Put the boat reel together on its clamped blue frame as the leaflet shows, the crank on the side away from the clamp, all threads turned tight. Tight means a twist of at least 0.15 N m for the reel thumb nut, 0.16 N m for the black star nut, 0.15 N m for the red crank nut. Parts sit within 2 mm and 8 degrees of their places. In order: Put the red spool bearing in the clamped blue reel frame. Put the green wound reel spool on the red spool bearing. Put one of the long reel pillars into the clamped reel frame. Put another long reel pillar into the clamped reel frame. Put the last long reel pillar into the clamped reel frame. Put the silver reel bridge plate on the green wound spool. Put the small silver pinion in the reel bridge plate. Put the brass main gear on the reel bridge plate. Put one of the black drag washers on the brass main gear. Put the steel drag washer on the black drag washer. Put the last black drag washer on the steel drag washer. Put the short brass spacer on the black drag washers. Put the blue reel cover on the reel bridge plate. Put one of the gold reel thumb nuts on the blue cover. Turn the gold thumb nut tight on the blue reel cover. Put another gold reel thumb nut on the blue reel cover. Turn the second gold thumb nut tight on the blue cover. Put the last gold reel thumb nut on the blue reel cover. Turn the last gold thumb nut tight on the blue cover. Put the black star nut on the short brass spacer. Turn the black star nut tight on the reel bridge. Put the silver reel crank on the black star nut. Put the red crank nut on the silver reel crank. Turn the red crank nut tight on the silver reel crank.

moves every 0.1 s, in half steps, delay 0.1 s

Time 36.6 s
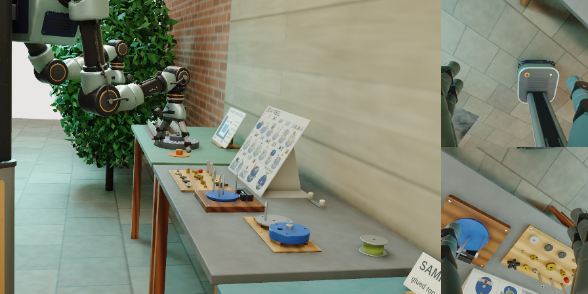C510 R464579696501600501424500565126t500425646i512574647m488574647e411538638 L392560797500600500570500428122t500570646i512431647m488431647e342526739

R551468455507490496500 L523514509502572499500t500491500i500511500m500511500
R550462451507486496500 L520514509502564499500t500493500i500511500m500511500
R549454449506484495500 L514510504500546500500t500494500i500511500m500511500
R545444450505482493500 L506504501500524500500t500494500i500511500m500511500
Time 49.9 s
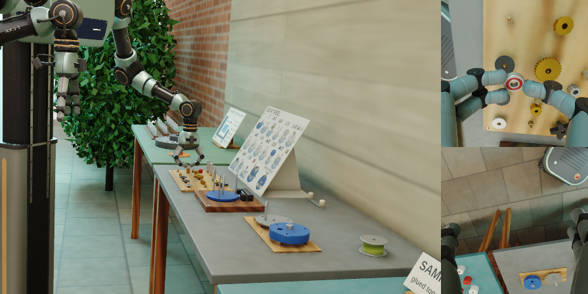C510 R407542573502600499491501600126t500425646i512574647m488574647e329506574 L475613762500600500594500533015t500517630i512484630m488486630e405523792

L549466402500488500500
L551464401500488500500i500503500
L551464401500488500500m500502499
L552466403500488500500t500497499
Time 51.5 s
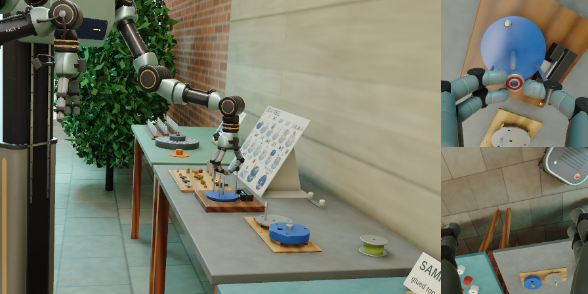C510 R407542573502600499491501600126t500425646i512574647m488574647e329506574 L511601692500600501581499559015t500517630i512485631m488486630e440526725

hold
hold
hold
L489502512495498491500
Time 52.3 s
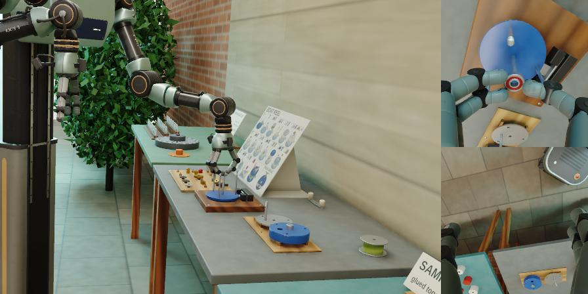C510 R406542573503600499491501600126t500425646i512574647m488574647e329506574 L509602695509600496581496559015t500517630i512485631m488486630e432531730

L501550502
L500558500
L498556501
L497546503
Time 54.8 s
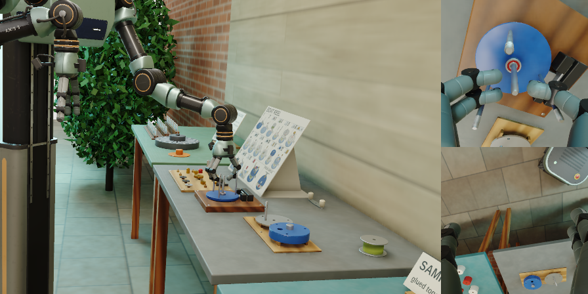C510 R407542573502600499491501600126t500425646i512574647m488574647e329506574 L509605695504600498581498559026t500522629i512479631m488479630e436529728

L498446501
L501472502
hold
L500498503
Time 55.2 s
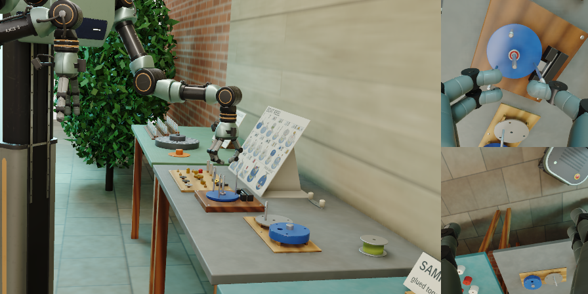C510 R407542573502600499491501600126t500425646i512574647m488574647e329506574 L509592695501600500581500559026t500522629i512479631m488479630e436529728

hold
hold
hold
L498498504
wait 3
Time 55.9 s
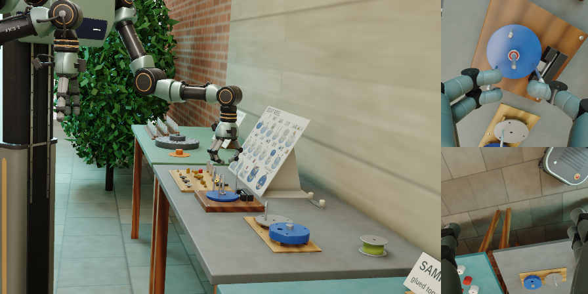C510 R407542573502600499491501600126t500425646i512574647m488574647e329506574 L509592695500600500581500559026t500522629i512479631m488479630e436529728

Lt500502503i500498502m500498502
Lt500510510i500487511m500487511
Lt500531518i500468517m500467517
Lt500543515i500459514m500458515
Lt500539507i500463506m500463506
Lm500479500
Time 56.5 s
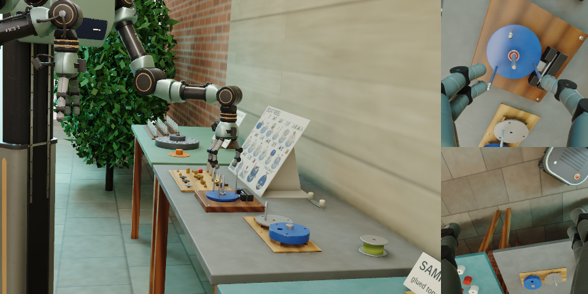C510 R407542573502600499491501600126t500425646i512574647m488574647e329506574 L509592695500600500581500559080t500549647i512452647m488451647e436529728

Lt500513497i500487498m500487498
Lt500506498
Li500496499
Lt500499500i500501500m500501500
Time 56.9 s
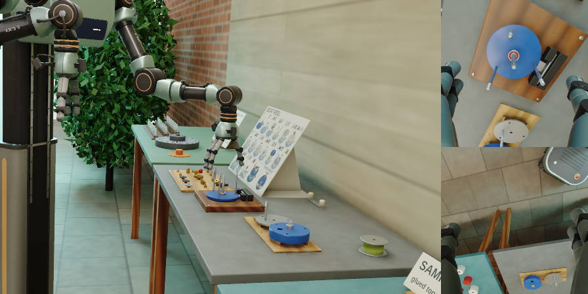C510 R407542573502600499491501600126t500425646i512574647m488574647e329506574 L509592695500600500581500559126t500574646i512428647m488427647e436529728

L498480501500498500500t500487500i500510500m500511500
L498456501i500512500m500512500
L498442501500498500500t500489499i500510499m500511499
L497444503501496502500t500493499i500510499m500510499
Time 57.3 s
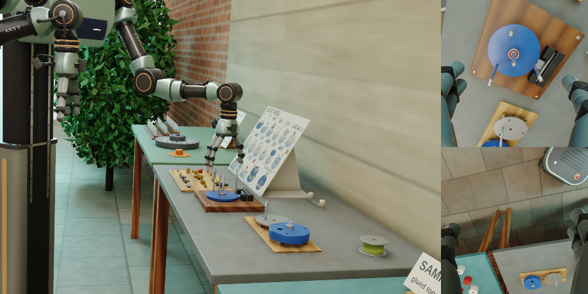C510 R407542573502600499491501600126t500425646i512574647m488574647e329506574 L509588695501600500580500560112t500565646i512436647m488435647e436529728

L498460504t500495500i500510500m500511500
L500482503t500495500i500505500m500505500
Lt500495500i500505500m500505500
Lt500503500i500502500
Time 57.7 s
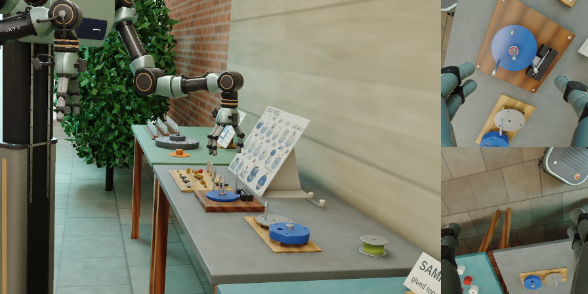C510 R407542573502600499491501600126t500425646i512574647m488574647e329506574 L509580695500600501579500561094t500557646i512446647m488446647e437528728

Lt500503500m500502500
Lt500497500i500501500m500501500
Lt500497500i500502500m500502500 B503499499
Lt500493500i500505500m500505500 B509498496
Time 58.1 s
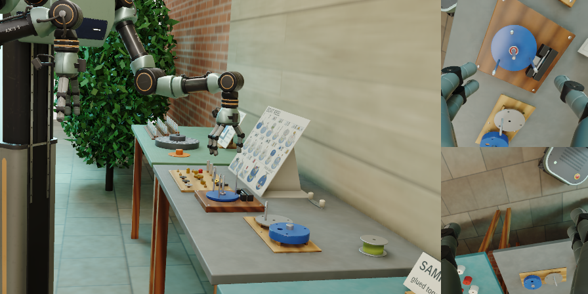C510 R407542573502600499491501600126t500425646i512574647m488574647e329506574 L509580695500600501579500561090t500556646i512448647m488448646e437528728

Lt500499500i500501500m500501500 B517496493
Lt500498500i500499500m500499500 B525495491
B532493489
B539491486
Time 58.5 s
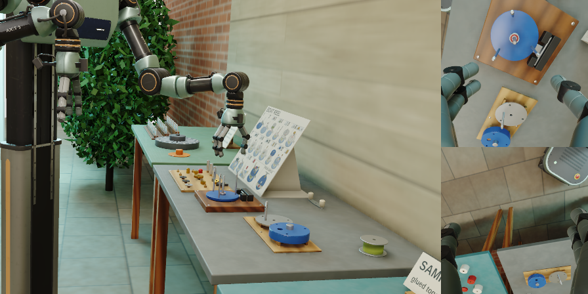C510 R410541568503600499493501600126t500425646i512574647m488574647e332506571 L515580688500600500581500559086t500553646i512450647m488450646e442528723

B544489483
B549488481
B553487480
B558486478
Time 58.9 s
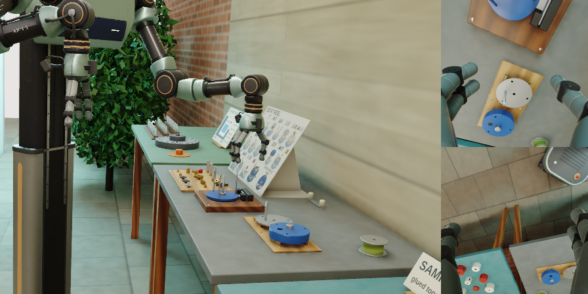C510 R419542553502600499498501600126t500425646i512574647m488574647e340506561 L530580667500600501583500555086t500552646i512449647m488449646e458528707

B561485477
L500500500 B564485476
B566484475
B568484474
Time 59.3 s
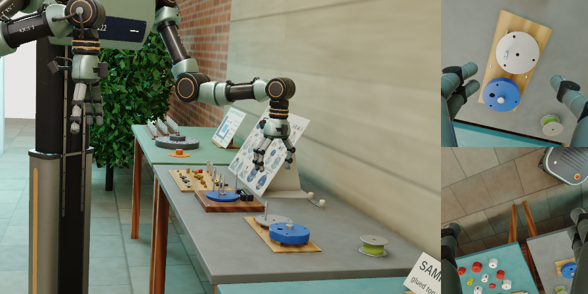C510 R430542532502600499505501600126t500425646i512574647m488574647e351506546 L548580639500600501587500549086t500552646i512449647m488449646e478528685

B568483475
B566484475
B564484475
B561485477
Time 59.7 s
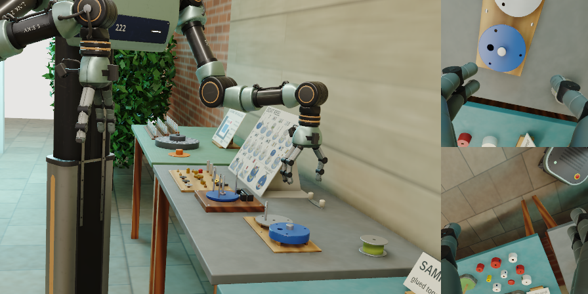C510 R440542509502600499512501599126t500425646i512574647m488574647e362506528 L565581607500600501590500543086t500552646i512449647m488449646e499528658

B558486479
B556487479
B549488481
B544490483
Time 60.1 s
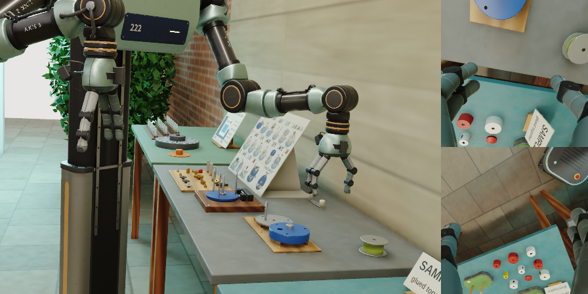C510 R447542489502600499518501598126t500425646i512574647m488574647e371505513 L578581579500600501593500537086t500552646i512449647m488449646e515528633

B538491486
B532493488
B524494491
L498496507497500500500 B517496493
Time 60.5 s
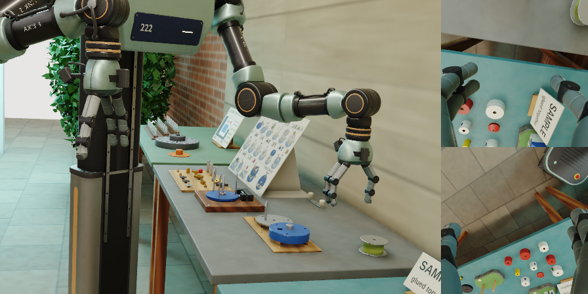C510 R451542476502600499522501598126t500425646i512574647m488574647e376505502 L585581561500600501594500534086t500552646i512449647m488449646e526528616

B509498496
hold
hold
hold
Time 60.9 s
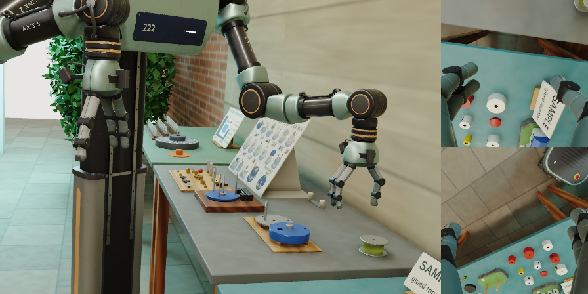C510 R451542473502600499523501597126t500425646i512574647m488574647e377505499 L587580557500600500595500533086t500552646i512449647m488449646e528529611

hold
L502500499
hold
hold
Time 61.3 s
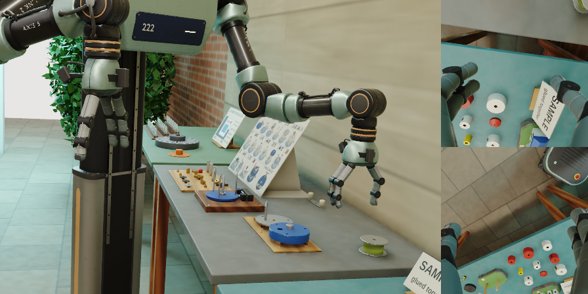C510 R451542474502600498523501597126t500425646i512574647m488574647e377506499 L587580557500600500595500533086t500552646i512449647m488449646e529528611

hold
hold
R498500504 L500502503
R500514503e504522502 L500514503e503514497
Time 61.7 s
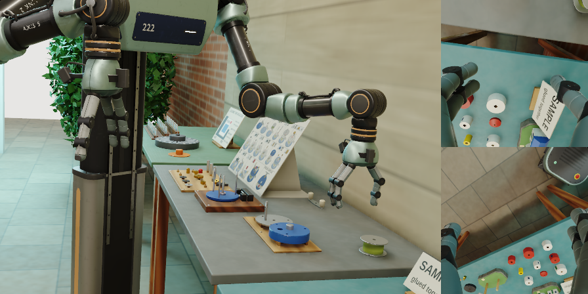C510 R451542474502600498523501597126t500425646i512574647m488574647e377506499 L587580557500600500595500533086t500552646i512449647m488449646e529529611

R498532501e504538502 L501532502e503532497
R498542501e503548500 L500542503e502544499
R498540501e504546499 L501540502e502544499
R500528503e504536499 L500528503e502534499
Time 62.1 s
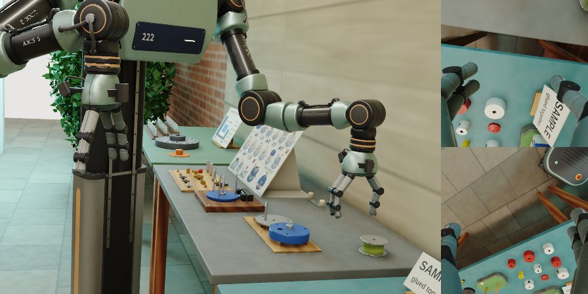C510 R451549473502600498523501597126t500425646i512574647m488574647e377512499 L587588557500600500595500533086t500552646i512449647m488449646e529534611

hold
hold
hold
hold
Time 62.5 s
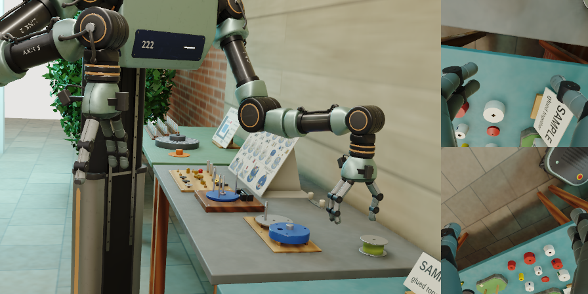C510 R451551474502600498523501597126t500425646i512574647m488574647e377516499 L587590557500600500595500533086t500552646i512449647m488449646e529538611

hold
L512506518
L526514538
L541524562
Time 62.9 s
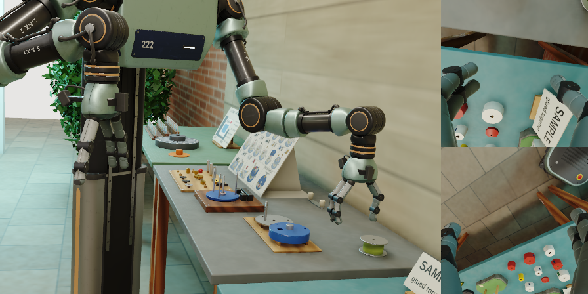C510 R451552473502600498523501597126t500425646i512574647m488574647e378516499 L589591559500600500595500533086t500552646i512449647m488449646e529538612

L552530576
L560532585
L559532584
L560534585
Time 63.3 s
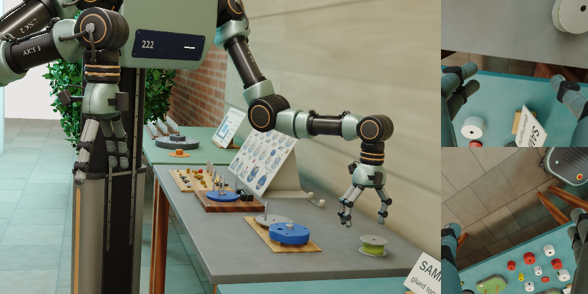C510 R451552474502600498523501597126t500425646i512574647m488574647e378516499 L599597574500600500595500533086t500552646i512449647m488449646e536538622

L559534584
L559532584
L554528578
L544522562
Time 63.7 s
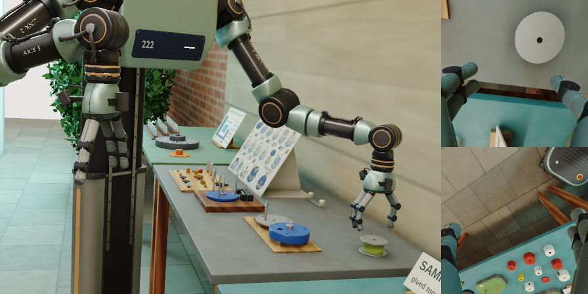C510 R451552474502600498523501597126t500425646i512574647m488574647e378516499 L612605591500600500595500533086t500552646i512449647m488449646e544535632

L530514543
L515508524
hold
hold
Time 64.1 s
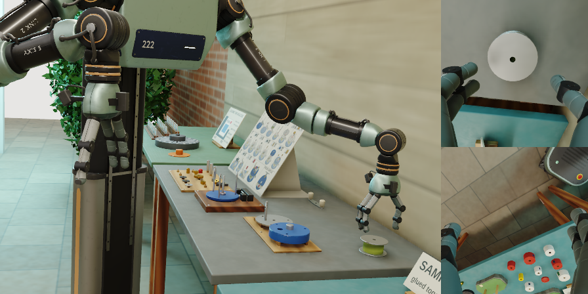C510 R451552474502600498523501597126t500425646i512574647m488574647e378516499 L617608599500600500595500533086t500552646i512449647m488449646e548532635

hold
hold
L498498501
L495502507
L486508517
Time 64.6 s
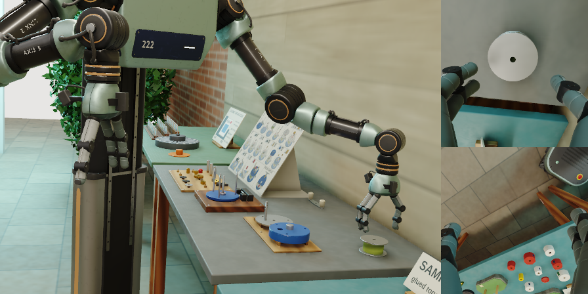C510 R451552474502600498523501597126t500425646i512574647m488574647e378516499 L617608599500600500595500533086t500552646i512449647m488449646e548532635

L482520520
L487536513
L495544504
L500538500
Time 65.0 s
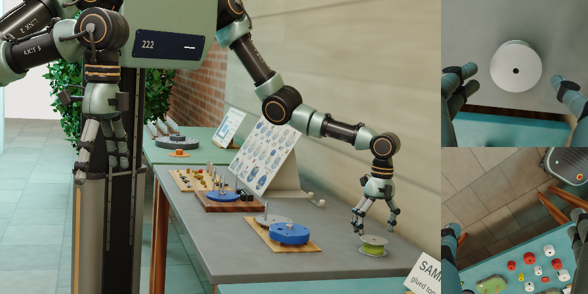C510 R451551474502600498523501597126t500425646i512574647m488574647e378516499 L615612601500600500595500533086t500552646i512449647m488449646e546533637

L500524500
hold
hold
hold
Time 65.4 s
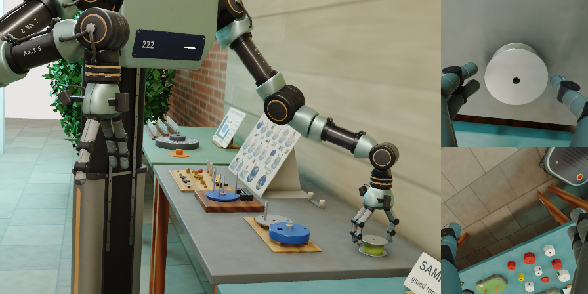C510 R451552473502600498523501597126t500425646i512574647m488574647e378516499 L615618601500600500595500533086t500552646i512449647m488449646e547532634

hold
hold
Lt500496500i500504500m500505500
Lt500488500i500512500m500512500
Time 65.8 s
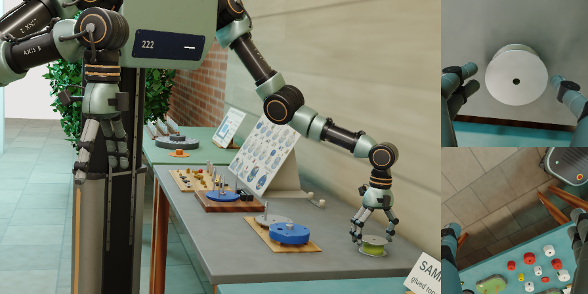C510 R451552474502600498523501597126t500425646i512574647m488574647e378516499 L615618601500600500595500533086t500552646i512449647m488449646e547533634

Li500512500m500512500
Lt500491500i500512500m500512500
Lt500507500i500512500m500507500
Lt500503500i500501500m500502500
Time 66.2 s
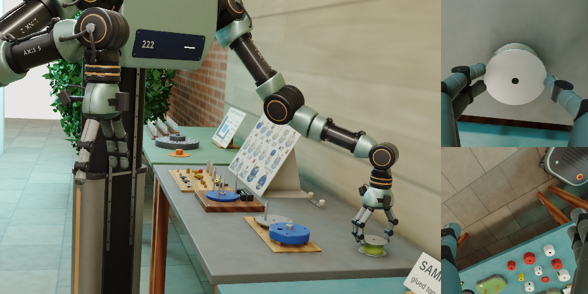C510 R451552474502600498523501597126t500425646i512574647m488574647e378516499 L615618601500600500595500533067t500544646i512460647m488459647e547533634

Lt500497500i500500499m500503500
Lt500490500i500499500m500502500
Lt500493500i500503500m500504500
Lt500491499i500508499m500509499
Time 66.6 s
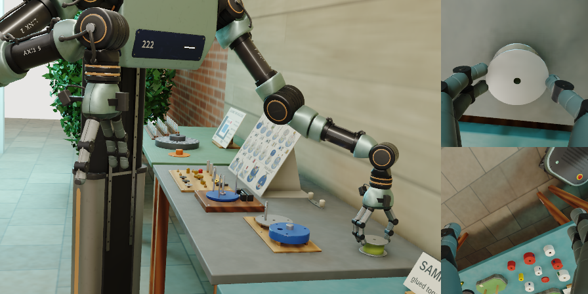C510 R451552474502600498523501597126t500425646i512574647m488574647e378516499 L615618601500600500595500533067t500545646i512461647m488461647e547533634

Li500509499m500511499
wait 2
R497494503 L498494501m500509499
R497480503e503484500 L498480501e502480496
R498464501e504468502 L498462501e503462495
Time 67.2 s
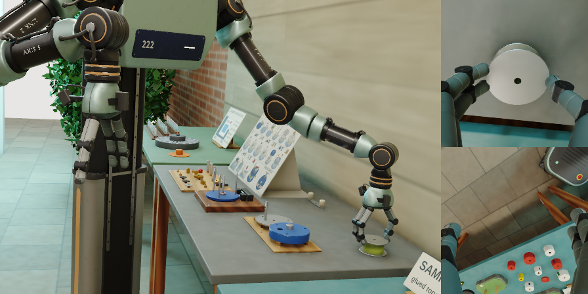C510 R451551474502600498523501597126t500425646i512574647m488574647e377516499 L615618601500600500595500533066t500546645i512463647m488462647e547533634

R497454503e504458502 L500450500e503450495
R497458503e503462503 L497456503e502454496
R497468503e504474502 L498466501e502466496
hold
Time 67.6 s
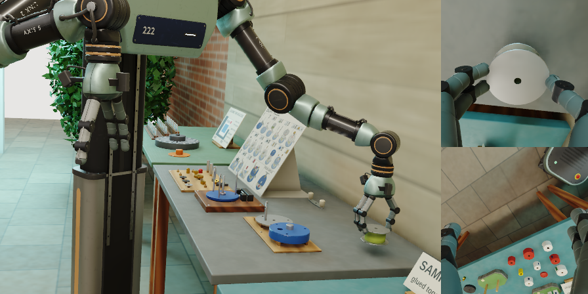C510 R451542474502600498523501597126t500425646i512574647m488574647e377507499 L615609601500600500595500533066t500546645i512463647m488462647e547524634

L498496501
hold
hold
hold
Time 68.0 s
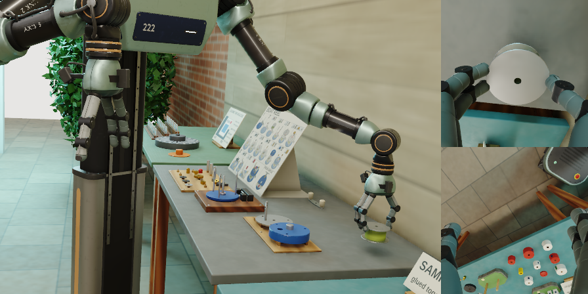C510 R451542474502600498523501597126t500425646i512574647m488574647e378506499 L615608601500600500595500533066t500546645i512463647m488462647e547523634

L475484498
L447468492
L420456488
L408450485
